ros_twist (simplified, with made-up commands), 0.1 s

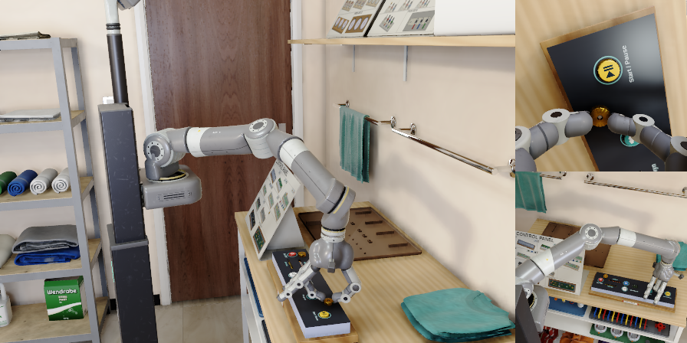R 354 -652 71, -6 3 -100, -86 51 7, 15, tips 0 -21 158, 30 120 161, 0 17 161, -30 114 166. Base. Camera -190 -1717 738, 31 92 -26, 94 -33 -4

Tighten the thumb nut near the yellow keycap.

twist: {linear: {x: -0.006, y: -0.001, z: -0.001}, angular: {x: 0.01, y: 0.00, z: -1.96}}
gripper: {position: 0.000}
thumb: {thumb_x: 0.000, thumb_y: 0.000, thumb_z: 0.000}
index: {index_x: 0.000, index_y: 0.000, index_z: 0.000}
middle: {middle_x: 0.000, middle_y: 0.000, middle_z: 0.000}
ring: {ring_x: 0.000, ring_y: 0.000, ring_z: 0.000}
cmd_vel: {linear: {x: 0.000, y: 0.000}, angular: {z: 0.00}}
